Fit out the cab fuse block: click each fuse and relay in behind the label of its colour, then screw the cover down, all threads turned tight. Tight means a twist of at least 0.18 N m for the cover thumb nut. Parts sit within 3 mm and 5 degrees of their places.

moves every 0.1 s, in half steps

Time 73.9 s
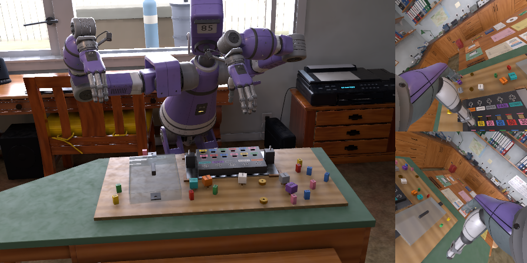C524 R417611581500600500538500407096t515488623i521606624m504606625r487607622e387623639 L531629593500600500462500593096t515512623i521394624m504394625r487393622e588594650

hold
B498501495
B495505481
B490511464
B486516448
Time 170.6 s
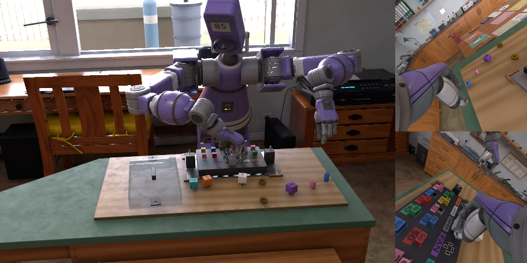C524 R526677585502600500600498505022t515527624i522564625m507564625r490543556e441633623 L604660588500600500491500600010t515471625i515436625m506457574r490460566e651615672

R498534500m499484492
R498536500
R500530500
R500526500
R500516500e500500500
R500504500e498490500
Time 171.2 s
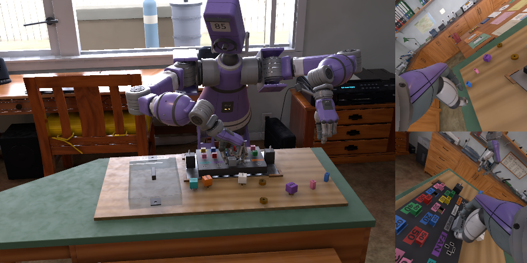C524 R526678585502600500600498505022t515527624i522563625m507564624r490543556e441633623 L604661588500600500491500600010t515471625i515436625m506457574r490460566e651615672

R500502500e500498500
Re500502500
hold
hold
R500502500t503527490i499486495m499488495 L501494494500494500500t500502499i499498500
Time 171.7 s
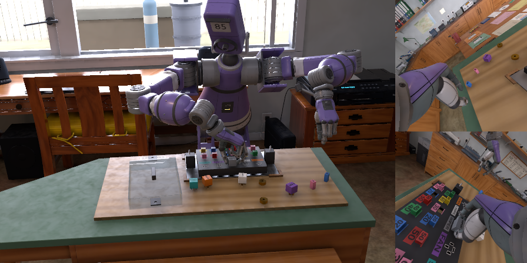C524 R526678585502600500600498505022t514527624i522563625m507564624r490543556e441632623 L604661588500600500491500600010t515471625i515436625m506457574r490460566e651615672

Rt501510498i500495499m500496499 L501488487500488500500
Rt500499500i500501500m500501500 L500494480500478500500i500499500
R500498500500502500500t500499500i499501500m500501500 L502506473500468500500t500501500
R497486497500504500500t500499500i499502500m500502500 L504516469500462500500
R495472495500510500500t500498500i500502500m500502500 L504520469500462500500
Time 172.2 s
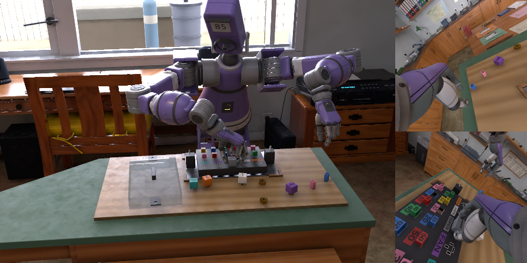C524 R526677584502600500600498504027t514525624i522566625m507567625r490543556e441632623 L605661582500600500468500595013t514473624i515434625m506457574r490460566e647612664

R490462490500520500500t500495500i500505500m500505500r500499501 L502522469500462498500
R485460485500530500500t500496500i501505500m499505500r500499505 L502524469500462498500
R482464481500534500500t501498500r500497507 L502528469500462500500
R482472481500536500500m500501500r500498507 L504532469500464500500
R482478481500536500500t500501500r500499505e483474514 L504532469500464498500e466498456
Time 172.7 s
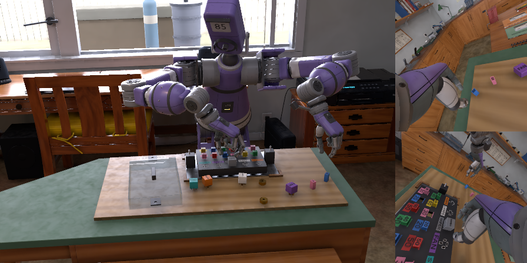C524 R522667580501600500597499477037t515521624i523572625m506573625r490540563e437626625 L606668574500600500437500577013t514473624i515434625m506457574r490460566e639612651

R482480481500536500500m500499500 L502532471500464498500
R480482482500538502500 L501532475500468500500
R482484481500536502500r500500501 L502530479500476500500
R482486481500536500500 L501524487500484500500
R482488481500536500500 L501516494500492500500
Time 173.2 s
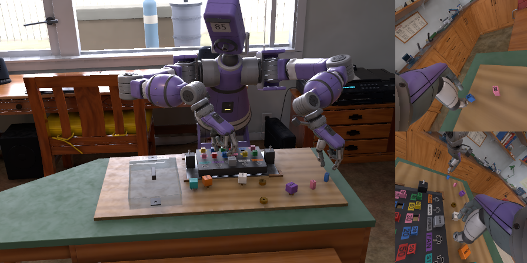C524 R517662575501600500583499445035t515522624i523572626m506572625r490540566e434621628 L606676568500600501419500558013t514473624i515434625m506457574r490460566e631614642

R482490483500536500500 L500510498
R482490483500536500500
R482492481500538502500e499480504 L502502500
R482494481500538502500
R482494481500536500500 L500500500500498500500
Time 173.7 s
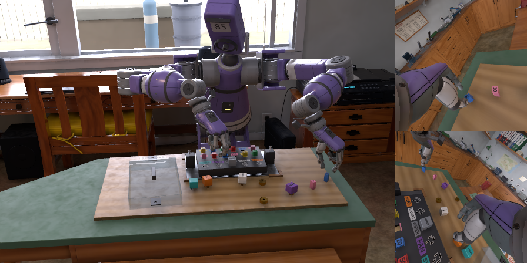C524 R512660570500600500560500420035t515522624i523572626m506572625r490540566e433617629 L606677567500600500418500558013t514473624i515434625m506457574r490460566e631615641

R484498483500534500500
R485500485500530502500
R489504488500522502500
R492506491500516500500
R495508497500508500500
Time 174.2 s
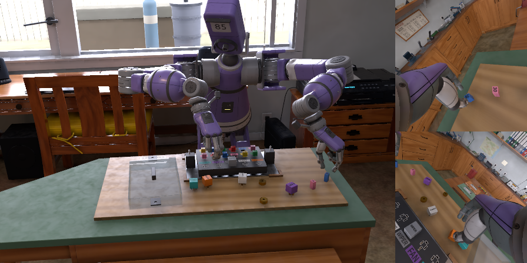C524 R508660567500600501538500408035t515522624i523572626m506572625r490540566e434616629 L606677567500600500418500557013t514473624i515434625m506457574r490460566e631614641

R498506498
hold
hold
R500500500500502500500
hold
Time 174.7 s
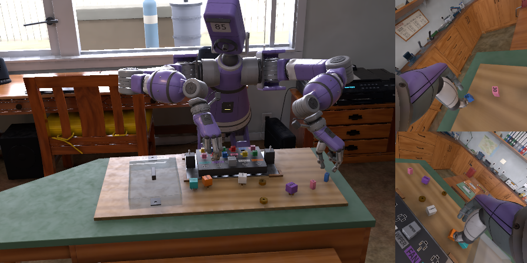C524 R508661566500600500536500407035t515522624i523572625m506572625r490540566e434616629 L606677567500600500418500557013t514473624i515434625m506457574r490460566e631614641

hold
R497498497t500498500i501502500m500503500 L498510498500502500500
R492502491498498500500 L496520499t501498500i500502500
R485530485 L496526501t501496500i500504500
R480560482i500501500e494524499 L498524500i500504500
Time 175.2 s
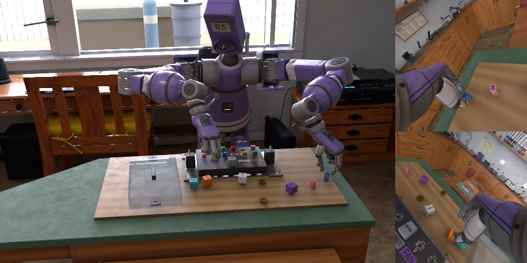C524 R506663565500600500537500407039t515520624i524574626m506574625r490540566e434618629 L606681567500600500418500558010t515471624i516436625m506457574r490460566e631616640

R484566483e494524501 L500520500t500496500i500504500
R489556488 L500514500i500504500
R492538493 Lt499497500i500504500
R495522497 Lt500497500i501505500
R500512498 Lt500497500i501505500
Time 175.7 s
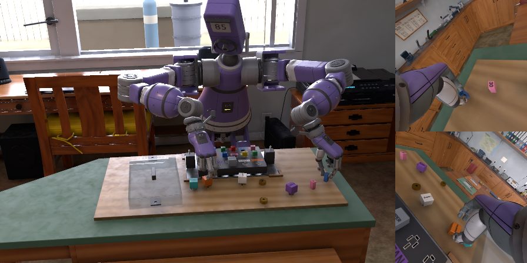C524 R503676562500600500537500407040t515520624i524574626m506575625r490540566e433623629 L606684567500600500418500558003t515467624i516441626m506457574r490460566e631618640

R500506500 L498498500t500499500i500502500
L493488506500504500500t501495499i501505498m500500499r500500499
L480474512500508500500t501491497i501509496m501500497r500500497e504482507
L459460527500516500500t501489496i501510496e504470511
L437450542500524500500t501488496i501511496m500500497r500500497
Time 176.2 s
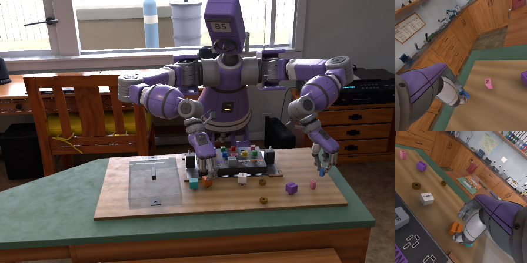C524 R503677562500600500537500407040t515520624i524574626m506575625r490540566e433623629 L601679570500600500423500563001t515466624i516443625m507457572r490460564e631614641

L427450550500528500500m500500497r500500497
L423454551500528500500m500500497
L419458554500530500500m500500497r500500497
L416460557502532500500e487472499
L414464557502532500500m500500497r500499497e480468494
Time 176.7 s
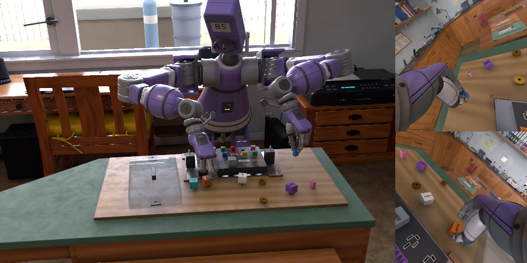C524 R503677562500600500537500407040t515520624i524574626m506575625r490540566e433623629 L579666585501600500443501582001t515465624i516443625m506456568r490460559e630607643

L414468555502532502500e478468492
L414474557502534502500
L414482557500534502500m500500497r500499498
L412490557500534500500
L410500560502534500500e453482473
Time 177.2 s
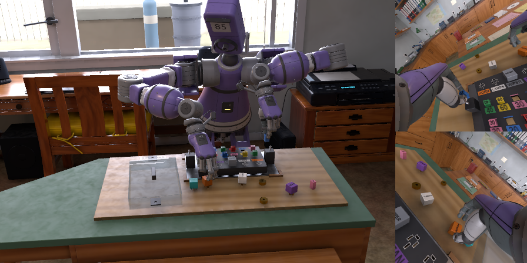C524 R503677562500600500537500407040t515520624i524574626m506575625r490540566e433623629 L558660599500600500468501595001t515465624i516443625m507456564r490458556e622600638

L418522556502530502500m500499499r499499500e451492470
L426540548500528502500e450506466
L448552534500520502500e458520468
L471554518500512500500e472530473
L488544509e486524483
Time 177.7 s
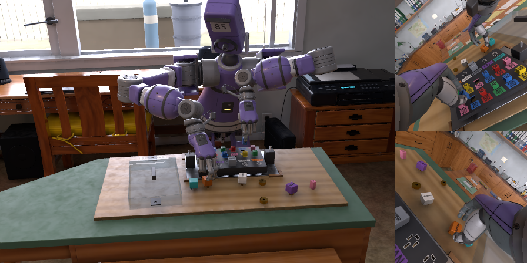C524 R503677562500600500537500407040t515520624i524574626m506575625r490540566e433623629 L539669611500600500492500600001t515465624i516443625m507455563r489457556e610603630

L497528503e494514491
L500514502
L500506500
hold
hold
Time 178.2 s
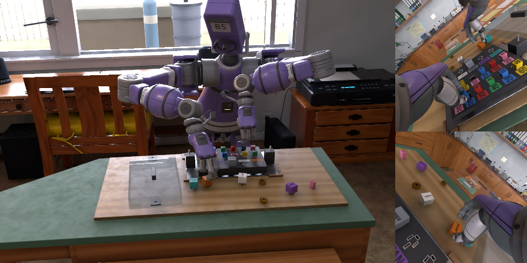C524 R503677562500600500537500407040t515520624i524574626m506575625r490540566e433623629 L539674612500600500493500600001t515465624i516443625m507455563r489457556e609605629

hold
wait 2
L498502500498494500500
L496502499496490501500
L498506498
L500508500
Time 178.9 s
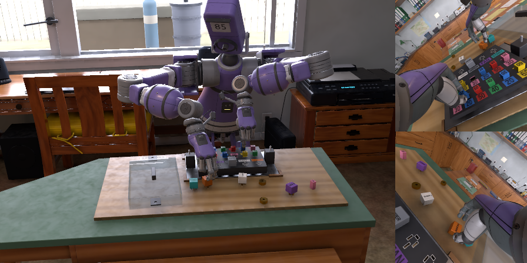C524 R503677562500600500537500407040t515520624i524574626m506575625r490540566e433623629 L538675612500600498489502599001t515465624i516443625m507455563r489457556e607605628

L500510500
L500510500
L500506500500498500500
hold
hold
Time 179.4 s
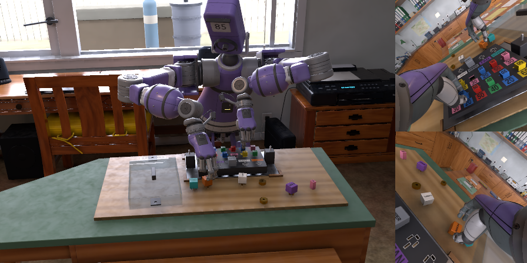C524 R503677562500600500537500407040t515520624i524574626m506575625r490540566e433623629 L538676612500600498488502599001t515465624i516443625m507455563r489457556e607606627

L500510502t503486496i503513495
L500518502t504476491i504523490m500500501
L502522502t505470486i506529485
L502524502i505530484
L502528502m500500499
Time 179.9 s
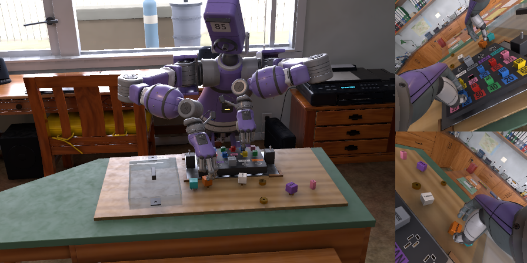C524 R503677562500600500537500407040t515520624i524574626m506575625r490540566e433623629 L538679612500600497488503599000t515464623i516444625m507455564r489457556e606608627

L502528502t504471487
L502522502t504471487
L502520502
L502512500
L502502500e500490502
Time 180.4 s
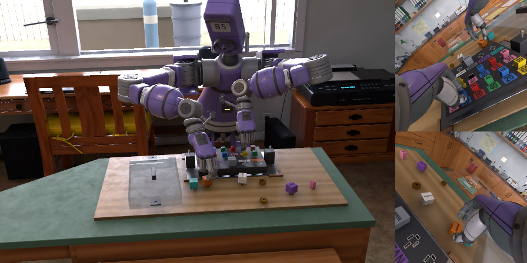C524 R503677562500600500537500407040t515520624i524574626m506575625r490540566e433623629 L538679612500600497488503599000t514464623i516444625m507455563r489457556e606609626

L502500500e498490502
Le498498500
hold
hold
R498510500500498502500 Lt503477491i504523490
R496520501t500502500i500497500m500498500 L500500500t501492497i501508497
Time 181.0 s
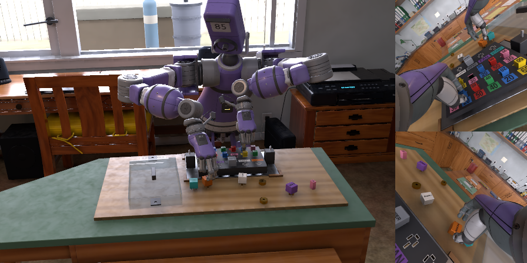C524 R503677562500600500537500407040t515520624i524574626m506575625r490540566e433624629 L538679612500600498488502599000t515464623i516444625m507455563r489457556e606607627

R498526500t500504500i500494500m500496500 Lt500501500i500499500
R500526500m500496500 L500498500t499500500i499500500
R500520500t500504500i500494500m500496500 L502484498500502500500t500501500i500500499
R500514500i500494500m500496501 L507468492500506500500i500500499
Rt500503501i500494500m500496501 L522452477500514500500t500503499i499496499
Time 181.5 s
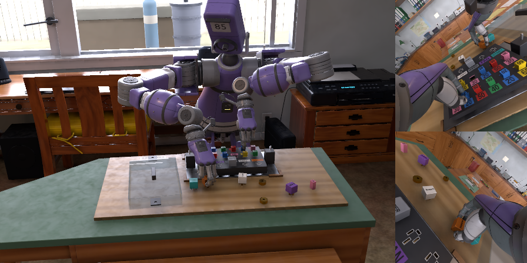C524 R503683562499600500538500407028t515525624i524566626m506569625r490540566e433626628 L539675611500600498490502600003t514467624i516443625m507455563r489457556e608606628

R500502500t500503500i500494500m500495500 L537446462502524500500t501506500i499492501m500501505r500502504
Rt501499500i500500499m500494499 L545456452502532500500m500501504r501503506
Rm500494499 L550472448500536500500t501503501i500495501m500501508r501502507
Rt501509499i499495499m500498499 L552486446500536500500t500501501i500498500r500501506e570514553
R500498500t501517496i499491498m500497498r500500497 L552492446500536500500m499499504r500500504
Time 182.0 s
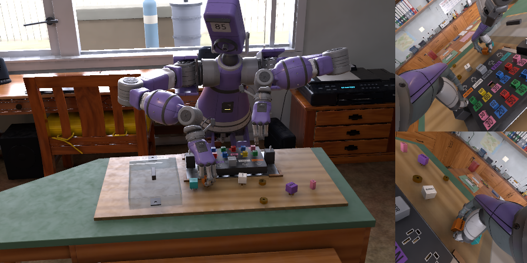C524 R503684562499600500538500407026t515524625i524564625m506564625r490540566e433627628 L551666599500600499519501598013t515473624i515434626m507457570r490460564e628606642

R504482501500498500500t501522494i498489497m500494497 L550496446500536500500m499500502
R509464504500492500500t501519495m499492497r500500497 L552502446500536500500m500500502
R525450513500482500500t502518495r500500497e504472499 L552506446500536500500m500500502
R539444520502470500500 L552508446500538500500m500500502
R548452523502464500500r500500497 L550510446500536500500
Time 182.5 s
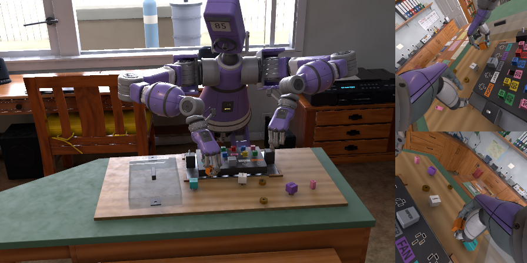C524 R508673564499600500550500413023t514526624i524563625m506565625r490540561e434622628 L564666584499600500551500586013t515473625i515433625m506457573r490460566e638611649

R548464525500462500500 L550514446500536498500
R548470525500462500500r500501497 L550514446500536498500
R549478527502462500500 L550516446500538500500
R550482526502462498500 L552518446500538498500
R550488526500462498500r500501498 L552520446500536498500
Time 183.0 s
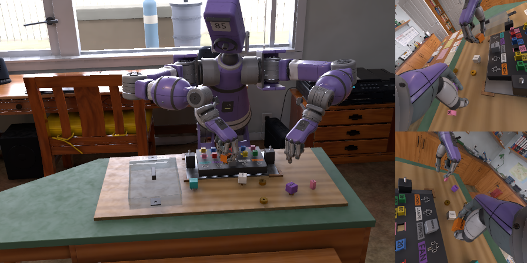C524 R520666571499600500575501434023t514526624i524563625m506565625r490541558e438620625 L577670571499600501574500567013t515473625i515433625m506457574r490460566e637619646

R550490526500462500500 L548522447500536498500
R549492527500462500500e531500481 L547524449500534498500
R548494525502462500500e531500483 L542522456498528498500e461520461
R548498525502462500500e537506480 L534520466498522500500
R549502527500462500500e535506482 L522514477498514500500
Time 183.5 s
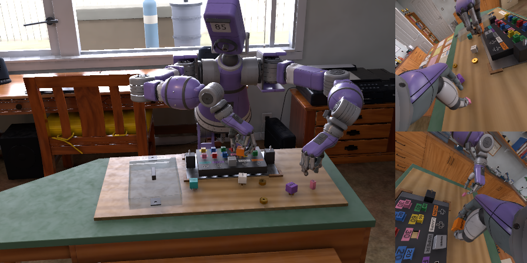C524 R535664578499600500595501468023t514526624i524563625m506565625r490542556e447621620 L590676557500600501591500541013t515473625i515433625m506457574r490460566e627626636

R549508527500464500500e537514482 L512514489500508498500
R549512527500464500500e541518481 L505508495500504498500
R546520525502464500500e541518483
R541528520502468498500e536524486 L502500498
R532536516500476500500
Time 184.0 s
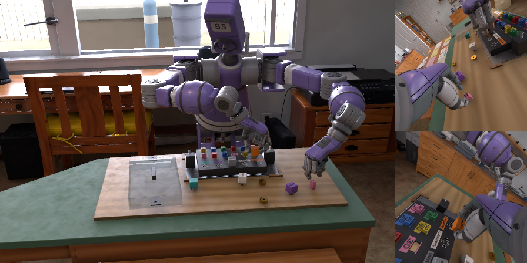C524 R547668585500600500600500500023t514526624i524563625m506565625r490542556e457625615 L591678555500600501593500537013t515473625i515433625m506457574r490460566e624627633

R519534510500486500500
R507522505
R500512502500498500500
R500506500
hold
